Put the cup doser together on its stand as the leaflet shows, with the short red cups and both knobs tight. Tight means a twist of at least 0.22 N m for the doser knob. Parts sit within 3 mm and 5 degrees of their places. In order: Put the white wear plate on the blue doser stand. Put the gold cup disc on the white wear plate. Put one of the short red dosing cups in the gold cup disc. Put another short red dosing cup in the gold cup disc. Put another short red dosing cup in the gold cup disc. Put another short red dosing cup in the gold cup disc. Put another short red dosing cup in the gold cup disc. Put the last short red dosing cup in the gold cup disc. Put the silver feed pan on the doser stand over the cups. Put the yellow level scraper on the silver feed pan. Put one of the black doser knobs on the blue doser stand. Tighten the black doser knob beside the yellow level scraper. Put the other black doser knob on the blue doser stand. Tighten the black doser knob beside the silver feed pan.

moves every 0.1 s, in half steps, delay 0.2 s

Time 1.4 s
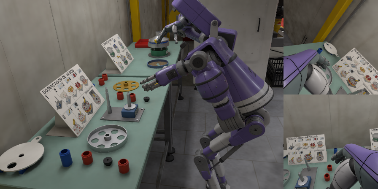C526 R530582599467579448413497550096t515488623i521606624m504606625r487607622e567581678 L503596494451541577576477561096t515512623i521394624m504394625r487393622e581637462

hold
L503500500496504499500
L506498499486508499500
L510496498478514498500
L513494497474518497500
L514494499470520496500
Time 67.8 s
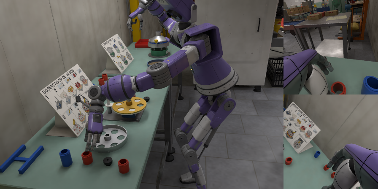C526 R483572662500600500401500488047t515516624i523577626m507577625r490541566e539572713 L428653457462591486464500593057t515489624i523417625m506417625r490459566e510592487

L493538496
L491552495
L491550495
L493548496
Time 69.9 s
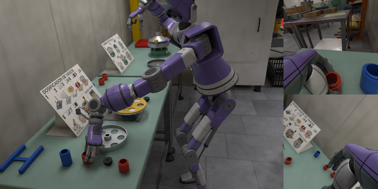C526 R483572662500600500401500488047t515516624i523577626m507577625r490541566e539571713 L425668456462591485465501594041t515483624i524428626m506426625r490459566e505600496

L501438506t500488498i499507499m500507498r500500497e514462467
L509426533500510500500r500500497e529452446
L519436568501520498500e541458441
L527452593501526498500t501489498m500506499r500500497e542470449
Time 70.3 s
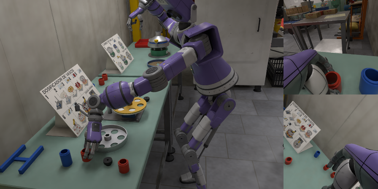C526 R483572662500600500401500488047t515516624i523577626m507577625r490541566e539571713 L425662456462591485465501594039t515480624i524427625m506427625r490459563e506597493

L528464604500530500500e535480464
L529472607500532500500e527484473
L530474611501532498500t501488498r500499497e520486483
L530476608501532498500e512490489
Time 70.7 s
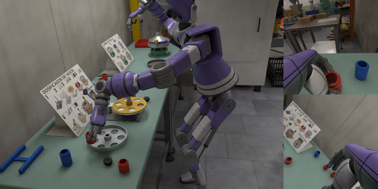C526 R483572662500600500401500488047t515516624i523577626m507577625r490541566e539572713 L430651473460591491481501598038t515481624i524427625m506427625r490459559e514590482

L527472608501532498500e505490494
L529474610501532498500i499505499r500499499e498492499
L529472612501532498500e495494503
L527472608501532498500e487492510
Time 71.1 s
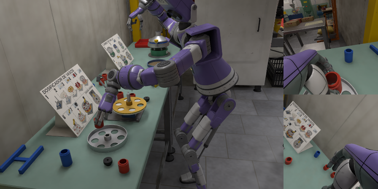C526 R483572662500600500401500488047t515516624i523577626m507577625r490541566e539572713 L436645496459591501504501600038t515481624i524427625m506427625r490458556e517587479

L528472611501532498500e480490515
L528472611501532498500e476492519
L529472610500532500500e472492524
L527474608500532500500e469492529
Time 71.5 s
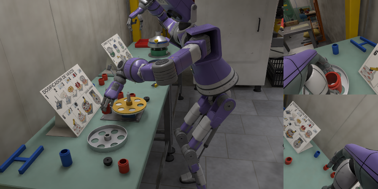C526 R483572662500600500401500488047t515516624i523577626m507577625r490541566e539572713 L442639519461591510527501596038t515481624i523427625m506427625r490458556e515586481

L527476608501532498500e465492533
L527478605501532498500e465494536
L526488597501532498500e467498537
L518508567500524500500e480506525
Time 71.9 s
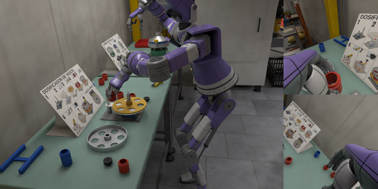C526 R483572662500600500401500488047t515516624i523577626m507577625r490541566e539571713 L448634542464591519548501588038t515481624i523427625m506427625r490458556e508584487

L509528533500516500500e493516512
L504524511e500512503
hold
L500500500503502500500
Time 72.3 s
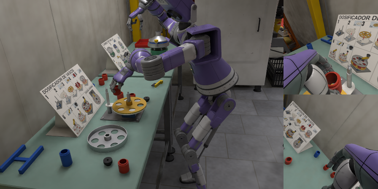C526 R483572662500600500401500488047t515516624i523577626m507577625r490541566e539571713 L452634556468592524561501579038t515481624i523427625m506427625r490458556e504585493

hold
L500500500500500500500
hold
hold
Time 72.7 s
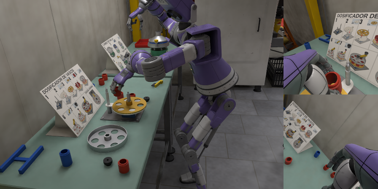C526 R483572662500600500401500488047t515516624i523577626m507577625r490541566e539571713 L453636557469591526564500577038t515481624i523427625m506427625r490458556e504586492

L499524502497500497500
L497546503495500496500
L499560502
L498556499e501524506
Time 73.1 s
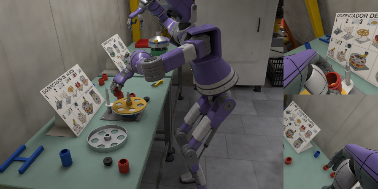C526 R483572662500600500401500488047t515516624i523577626m507577625r490541566e539571713 L452637557469592525563500577038t515481624i523427625m506427625r490458556e504587493

L500542500
L500524500
L500518500
L500516500
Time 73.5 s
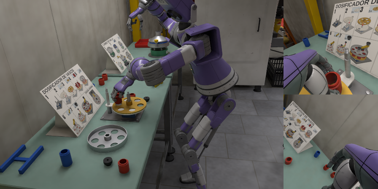C526 R483572662500600500401500488047t515516624i523577626m507577625r490541566e539571713 L452649557470592524563501577038t515481624i523427625m506427625r490458556e503592495

L500510500
hold
hold
L500502500t500494499i500503499m500503499
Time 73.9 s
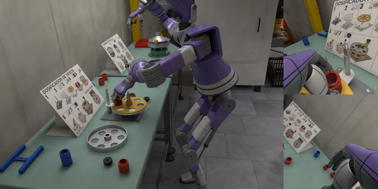C526 R483572662500600500401500488047t515516624i523577626m507577625r490541566e539571713 L452652557470592524564501577038t515481624i523427625m506427625r490458556e504594495

L500500500t499500500i500501500m500501500
Lt500501500i500499500m500499500
L500498500t500502500i500498500m500498500
Lt500502500i500497500m500497500
Lt500503500i500497500m500497500
Lt500503500i500496500m500495500r500501504
Lr500501505
L500494500m500498500r500501505
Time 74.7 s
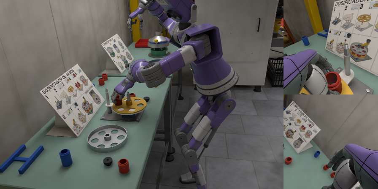C526 R483572662500600500401500488047t515516624i523577626m507577625r490541566e539571713 L452651557470592524564501577045t515484624i524424625m507424625r490458556e504594495

L500470500i500499500r500501506
L500440500r500501505e497466495
L500416500498502499500e496450492
L499402502498506499500e497444495
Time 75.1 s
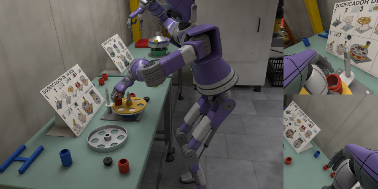C526 R483572662500600500401500488047t515516624i523577626m507577625r490541566e539571713 L452647557470592524563501577050t515486624i524421625m507420625r490459563e504593495

L498394506497510497500r500500501e498442493
L497398516495514496500e494442501
L496440549494522495500e479462529
L492484582492526494500e461484556
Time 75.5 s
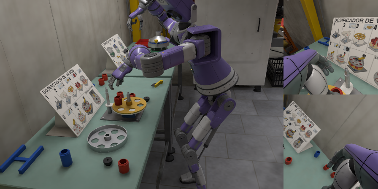C526 R483572662500600500401500488047t515516624i523577626m507577625r490541566e539571713 L452627558472593524567501574050t515486624i524421625m507420625r490460566e503582493

L490522600492526494500e453506575
L491544602494524495500e458518576
L494554599495522496500e463524579
L493556596495522496500e469526578
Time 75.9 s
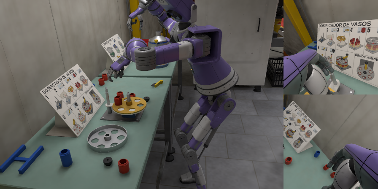C526 R483572662500600500401500488047t515516624i523577626m507577625r490541566e539571713 L451625574481595523579501561050t515486624i524421625m507420625r490460566e496577503

L493556596495522496500e475528580
L492558595495522496500e479530582
L491564589495520496500e486532579
L493570577495520496500e492534569
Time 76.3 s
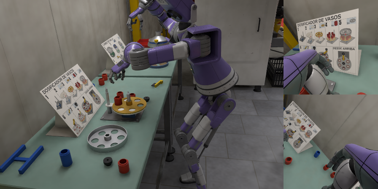C526 R483572662500600501401500488047t515516624i523577626m507577625r490541566e539571713 L450636594487597522588501548050t515486624i524421625m507420625r490460566e490582520

L496564546496516499500
L499556517498510499500
L499532502500504500500
hold
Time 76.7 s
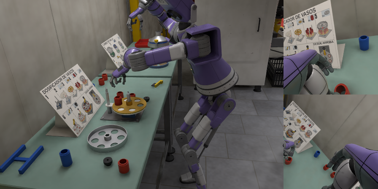C526 R483572662500600500401500488047t515516624i523577626m507577625r490541566e539571713 L449650608492598519593500536050t515486624i524421625m507420625r490460566e488589534

hold
hold
L500520500t500503500i500496500m500497500
L499542502
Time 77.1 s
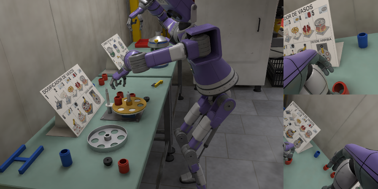C526 R483572662500600500401500488047t515516624i523577626m507577625r490541566e539571713 L449653608493598519594500535050t515486624i524421625m507420625r490460566e488591534

L499554504i500497500
L498554506e505526512
L499550504e505522512
L499540504e505520509
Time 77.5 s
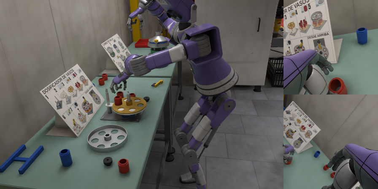C526 R483572662500600500401500488047t515516624i523577626m507577625r490541566e539571713 L449661608493598519593500536056t515489624i524417625m507418625r490460566e489596535

L500526500e503514505
hold
hold
hold
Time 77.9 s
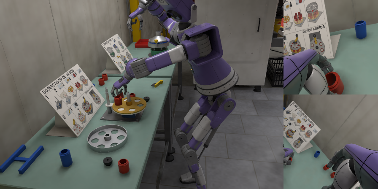C526 R483572662500600500401500488047t515516624i523577626m507577625r490541566e539571713 L448668609493598519593500535056t515489624i524417625m507417625r490460566e490600537

Lt500497500i500503500m500503500
Lt500494500i500505500m500505500
Li500505500m500505500
Lt500495500i500505500m500505500
Lt500496500i500505500m500505500
Lt500496500i500504500m500505500
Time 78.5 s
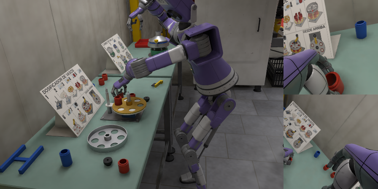C526 R483572662500600500401500488047t515516624i523577626m507577625r490541566e539571713 L448668609493598519593500536046t515484624i524422625m507422625r490460566e490599537

Lt500496500i500504500m500505500
Lt500501500i500504500m500500499
Lt500498499i500501500m500502499
Lt500492499i500501500m500503499r500500498
Lt501487498i499503499m500505499r500500497
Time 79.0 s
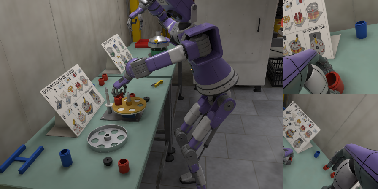C526 R483572662500600500401500488047t515516624i523577626m507577625r490541566e539571713 L448668609493598519593500536041t515483625i524427625m507426625r490460566e490599537

Li499504499m500506499
L500496500t501488498i499506499m500507498r500500497
L500470500r500500497
L501440498500502500500
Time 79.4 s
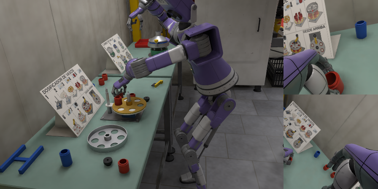C526 R483572662500600500401500488047t515516624i523577626m507577625r490541566e539571713 L448668609493598519593500536038t515480624i523426625m507427625r490460563e490599537

L510426485500512500500r500500497e492452462
L520428467500524500500e497448435
L525440454500534500500r500499497e505452416
L528458450500538500500e515462413
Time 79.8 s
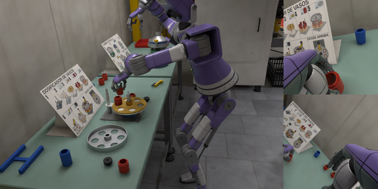C526 R483572662500600500401500488047t515516624i523577626m507577625r490541566e539571713 L450656607493598520595500530038t515480624i523427625m507427625r490460560e489594534

L529464449500538500500e520464413
L531466450500538500500i500505499r500499498e526464415
L532466449500540497500
L529462449501540498500
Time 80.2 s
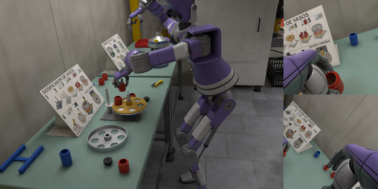C526 R483572662500600500401500488047t515516624i523577626m507577625r490541566e539571713 L456647596498598521600501505038t515480624i523427625m507427625r490459557e491585516

L531464447500540500500
L529464449500538500500
L529464449498538499500
L529464449500540497500e551456441
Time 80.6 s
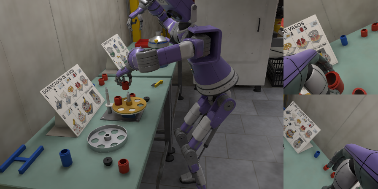C526 R483572662500600500401500488047t515516624i523577626m507577625r490541566e539572713 L462640586504598520597501476038t515480624i524427625m507427625r490458556e499578499

L529466449500540497500
L529466449500538500500
L529466449500538500500
L529464449498538499500
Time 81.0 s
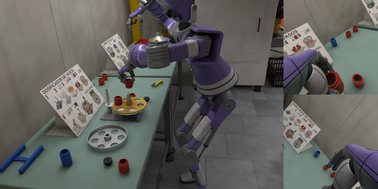C526 R483572662500600500401500488047t515516624i523577626m507577625r490541566e539572713 L469632575510598518587500450038t515480624i524427625m507427625r490458556e509570486

L528464450500538497500
L529466449500540497500
L530466452500540497500
L530468452498540499500
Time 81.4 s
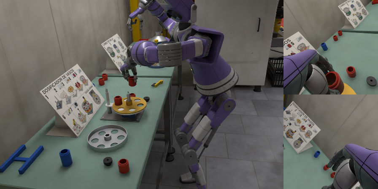C526 R483572662500600500401500488047t515516624i523577626m507577625r490541566e539572713 L475625565514598515570501429038t515480624i524427625m507427625r490458556e521566477

L527478455498540499500
L524492458500538497500
L521510465500540497500e507514495
L515530476498538499500e493516502
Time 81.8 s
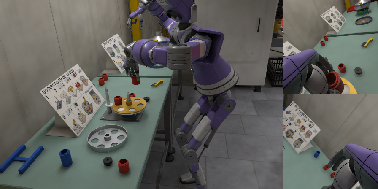C526 R483572662500600500401500488047t515516624i523577626m507577625r490541566e539572713 L481619555517598510547501412038t515480624i524427625m507427625r490458556e529568472

L509556486498538499500e481522507
L502574494498534499500e470528514
L500568500498526499500e474526512
L500548500500518500500e481520510
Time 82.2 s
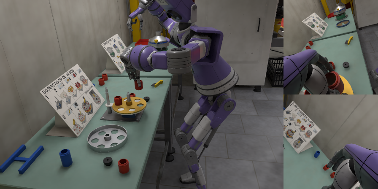C526 R483572662500600500401500488047t515516624i523577626m507577625r490541566e539572713 L484627550520598505522500402038t515480624i524427625m507427625r490458556e529572471

L500526500500510500500
L500510500500504500500
hold
hold
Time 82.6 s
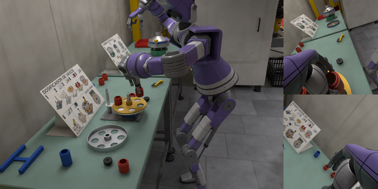C526 R483572662500600500401500488047t515516624i523577626m507577625r490541566e539571713 L484636550521598502510500401038t515480624i524427625m507427625r490458556e525576474

L500522500500500503500
L498546499
L498558499
L497556500499500502500
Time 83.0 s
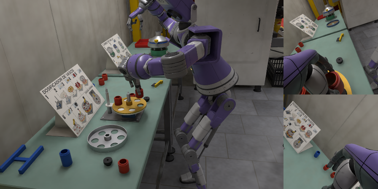C526 R483572662500600500401500488047t515516624i523577626m507577625r490541566e539571713 L484639550520598502510500400038t515480624i524427625m507427625r490458556e525577474

L500542500
L500526500e496504502
L500518500
L500514500
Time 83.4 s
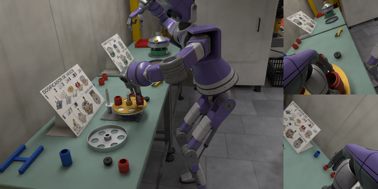C526 R483572662500600500401500488047t515516624i523577626m507577625r490541566e539571713 L483649550519598502510500400038t515480624i524427625m507427625r490458556e524582475

L500508500
hold
hold
Lt501494499i499502499m500503499
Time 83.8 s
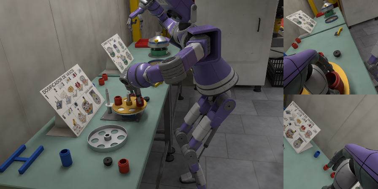C526 R483572662500600500401500488047t515516624i523577626m507577625r490541566e539572713 L483652550519598502510500400038t515480624i524427625m507427625r490458556e523582475

L500500500t501500500i500500501m500501500
L500498500t500501500i500499500m500499500
Lt500501500i500499500m500498500
Lt500502500i500498500m500497500
Lt500503500i500497500m500497500
Lt500504500i500496500m500496500r500501504
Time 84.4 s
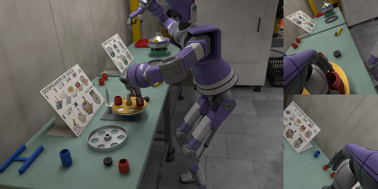C526 R483572662500600500401500488047t515516624i523577626m507577625r490541566e539572713 L483651550519598502510500400042t515482624i524426625m507425625r490458556e523582475

Li500496500r500502506
L500494500r500502506
L500470500r500501506
L499442504502500501500
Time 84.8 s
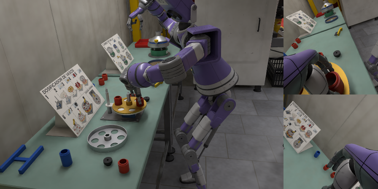C526 R483572662500600500401500488047t515516624i523577626m507577625r490541566e539572713 L483651550519598502510500400050t515486624i524421625m507421625r490459560e523582475

L496432523501504508500r500500503
L494440545502510517500e484472510
L490458565504516524500e471478520
L487480575505520528500e463488526
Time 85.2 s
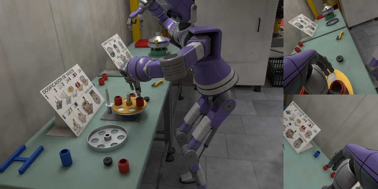C526 R483572662500600500401500488047t515516624i523577626m507577625r490541566e539572713 L483640553515599502508501400051t515487624i524421625m507421625r490460565e524579474

L486492582507520532500e458496532
L486496582506520534500e456496534
L488494584506520534500e455496538
L486494582506520534500e456496541
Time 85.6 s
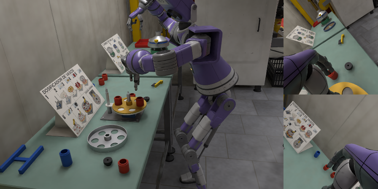C526 R483572662500600500401500488047t515516624i523577626m507577625r490541566e539571713 L480636569495600505494505400051t515487624i524421625m507421625r490460566e516576479

L485496581506520534500e456496547
L487502575504520532500e459500546
L490516572504520532500e462510546
L492534560506520531500e471524535
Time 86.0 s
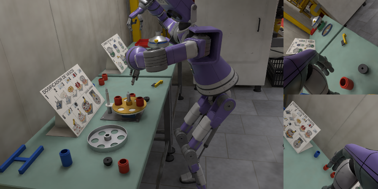C526 R483572662500600500401500488047t515516624i523577626m507577625r490541566e539571713 L476635586473596511478505403051t515487624i524421625m507421625r490460566e507575488

L494560539507518529500e482542524
L499582517505516525500
L502580507503512521500
L500556500501508514500
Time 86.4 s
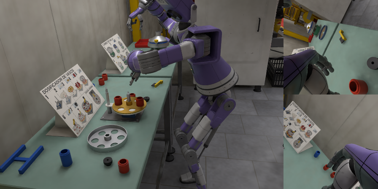C526 R483572662500600500401500488047t515516624i523577626m507577625r490541566e539571713 L474644597455587519464502407051t515487624i524420625m507421625r490460566e501579496

L501530498502504507500
hold
L501502498
hold
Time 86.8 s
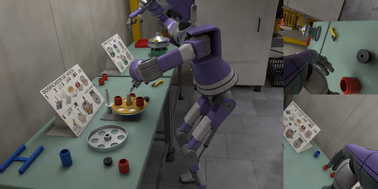C526 R483572662500600500401500488047t515516624i523577626m507577625r490541566e539572713 L474654598449583523459500409051t515487624i524420625m507421625r490460566e501588497

L498504499t500502500i500497500m500497500
L494518501t500503500m500496500
L490536502
L488548505
L488552505
